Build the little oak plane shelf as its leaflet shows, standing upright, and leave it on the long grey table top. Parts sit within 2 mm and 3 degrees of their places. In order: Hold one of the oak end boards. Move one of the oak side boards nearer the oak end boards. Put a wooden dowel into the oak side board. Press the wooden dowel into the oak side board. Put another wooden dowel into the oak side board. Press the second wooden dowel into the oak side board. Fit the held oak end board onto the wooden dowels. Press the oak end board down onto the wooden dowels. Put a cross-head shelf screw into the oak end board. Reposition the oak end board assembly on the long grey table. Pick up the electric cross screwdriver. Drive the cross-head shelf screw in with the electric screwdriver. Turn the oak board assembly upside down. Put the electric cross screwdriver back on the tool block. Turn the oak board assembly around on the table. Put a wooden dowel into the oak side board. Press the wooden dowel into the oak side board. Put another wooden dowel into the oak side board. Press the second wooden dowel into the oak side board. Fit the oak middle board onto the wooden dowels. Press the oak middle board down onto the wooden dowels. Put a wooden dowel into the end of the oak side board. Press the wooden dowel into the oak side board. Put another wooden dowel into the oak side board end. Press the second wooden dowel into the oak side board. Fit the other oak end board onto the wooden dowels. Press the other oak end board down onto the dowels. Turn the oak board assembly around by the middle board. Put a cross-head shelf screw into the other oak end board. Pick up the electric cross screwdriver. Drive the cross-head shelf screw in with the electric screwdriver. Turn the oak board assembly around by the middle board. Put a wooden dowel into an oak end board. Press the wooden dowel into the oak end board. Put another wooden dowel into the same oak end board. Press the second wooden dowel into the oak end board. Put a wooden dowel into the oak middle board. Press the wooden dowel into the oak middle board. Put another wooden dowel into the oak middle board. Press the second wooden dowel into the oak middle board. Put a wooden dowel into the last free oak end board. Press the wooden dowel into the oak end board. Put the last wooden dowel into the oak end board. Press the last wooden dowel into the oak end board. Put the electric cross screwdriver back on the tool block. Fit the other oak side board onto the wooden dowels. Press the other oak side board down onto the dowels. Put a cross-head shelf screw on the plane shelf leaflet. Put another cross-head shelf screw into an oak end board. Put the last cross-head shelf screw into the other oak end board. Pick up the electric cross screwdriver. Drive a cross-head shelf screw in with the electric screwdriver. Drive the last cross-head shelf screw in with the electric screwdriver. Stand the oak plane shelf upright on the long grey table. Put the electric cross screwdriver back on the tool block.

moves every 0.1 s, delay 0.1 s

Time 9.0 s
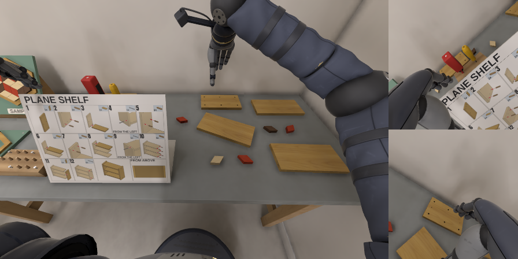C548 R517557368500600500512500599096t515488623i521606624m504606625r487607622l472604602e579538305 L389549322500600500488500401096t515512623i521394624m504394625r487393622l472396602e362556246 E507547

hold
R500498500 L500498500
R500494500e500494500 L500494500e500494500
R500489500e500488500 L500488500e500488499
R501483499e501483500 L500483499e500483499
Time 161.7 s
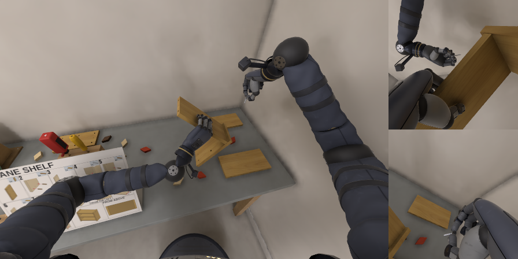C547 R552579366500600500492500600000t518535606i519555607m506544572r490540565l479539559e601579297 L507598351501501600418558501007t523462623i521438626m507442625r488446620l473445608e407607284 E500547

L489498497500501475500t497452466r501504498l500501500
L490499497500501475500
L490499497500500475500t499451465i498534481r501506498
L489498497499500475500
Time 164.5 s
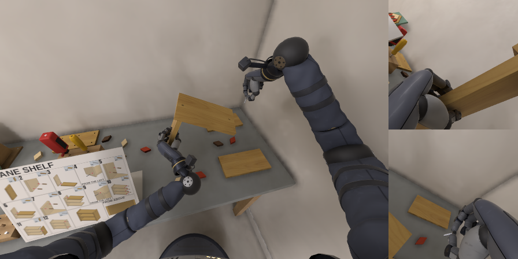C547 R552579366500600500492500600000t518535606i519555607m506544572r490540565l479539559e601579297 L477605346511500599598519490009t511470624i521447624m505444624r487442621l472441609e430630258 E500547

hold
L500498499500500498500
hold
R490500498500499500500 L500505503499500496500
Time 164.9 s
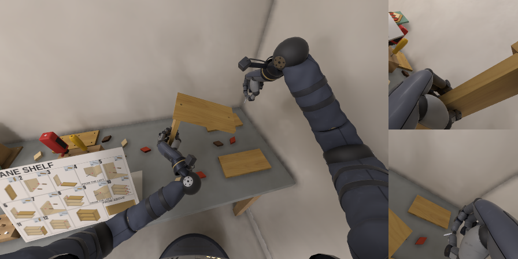C547 R552579366500600500492500600000t518535606i519555607m506544572r490540565l479539559e601579297 L477605346510500599598518490009t512470624i521446624m505444624r487442620l472442609e430630258 E500547

R473501498500497500500 L502518510498501492500t514443460r502511495
R458502498500496500500 L504530516498502489500e507501501
R450502497500495500500 L504537520497502487500e509500503
R446502496500494500500 L504539520496502485500e511500502
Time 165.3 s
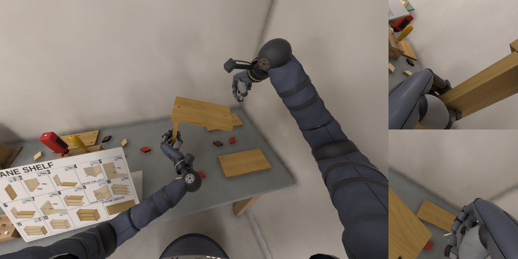C547 R539580365500600500487500599000t518535606i519555607m506544572r490540565l479539559e595580301 L478616351512502599599507488009t513469624i521446624m505444624r489443620l472442609e432630258 E500547

R446503496500494500500 L505537518496502486500e511501502
R446503495500494500500 L505531513497502489500e508501502
R446502496500494500500 L503523508498502493500t513444461i498523488r500509495
R445502496500494500500 L501517503
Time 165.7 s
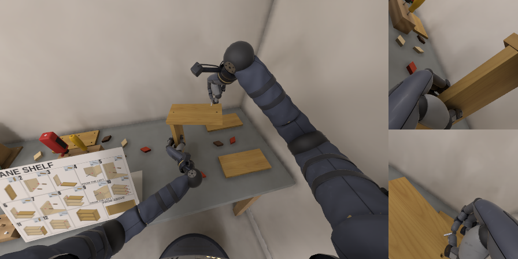C547 R515581364501600500478501598000t518535606i519555607m506544572r490540565l479539559e580579308 L480631358516504599598490485009t515468624i521444625m505443625r489444620l473445608e436630259 E500547

R445502496501494501500e472485511 L500515500499500498500
R446504495501494501500e478476511 L500510499t510446462i498526486l501502500
R448505496500494500500e472482508 L500504499
R459513497500495501500e474497503
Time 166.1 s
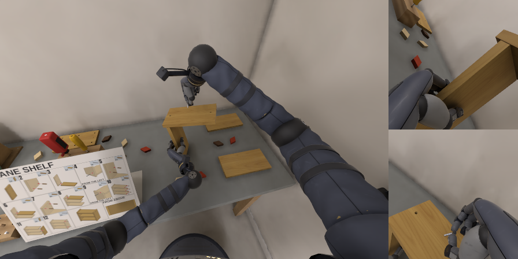C547 R491583362501600500469500595000t518535606i519555607m506544572r490540565l479539559e567573313 L480637359516504599598488485009t517466624i521442625m505443625r488445619l473446608e437631259 E500547

R477525498 L500499499t509448463i498529485m500513494l501502499
R493526499
hold
R502502499
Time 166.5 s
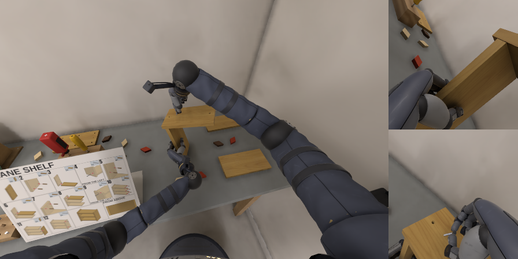C547 R482592362500600500466500594000t518535606i519555607m506544572r490540565l479539559e560575313 L480638359516504599598488485009t517466623i521442625m504443625r488445619l474446608e438631259 E500547

hold
hold
L500499500
hold
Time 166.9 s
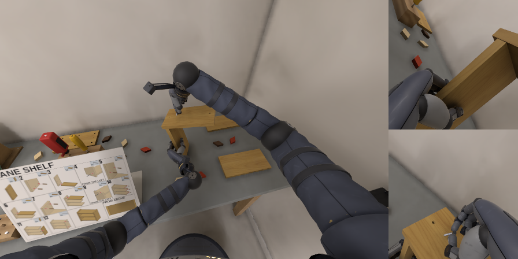C547 R482592362500600500466500594000t518535606i519555607m506544572r490540565l479539559e560576312 L480638359516504599598488485009t517466623i521442625m503443625r488445619l474446608e438631259 E500547

R502499499 L501499500
L501499500
hold
Lt508448463m501512494r501508496
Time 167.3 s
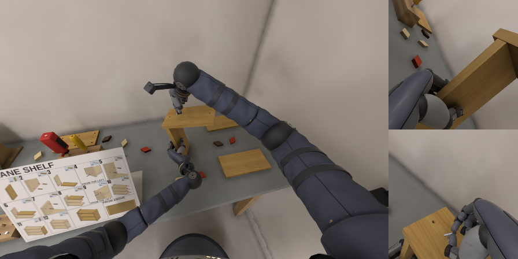C547 R482592362500600500466500594000t518535606i519555607m506544572r490540565l479539559e560576313 L480638359516504599598488485009t517466623i521442625m503443625r488445619l474446608e438631259 E500547

hold
R501499499
R502499498 L502499499500500501500
R503500498 L504499499501500502500
R504500498 L505500499501500503500t507448464i498530484l500501500
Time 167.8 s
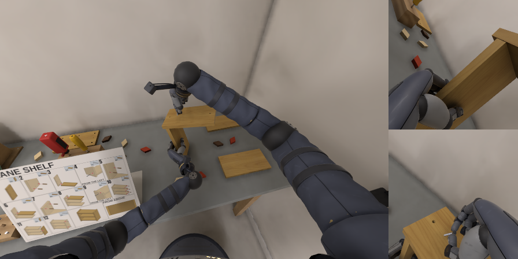C547 R483592361500600500466500594000t518535606i519555607m506544572r490540565l479539559e561576312 L481638359516504599598489485009t517466623i521441625m503443625r488445619l474446608e438631259 E500547

R504499499 L504500499501500504500
R504499499 L504500499501501504500
R503500498 L504500499501501503500
R503500498 L504501499501500503500
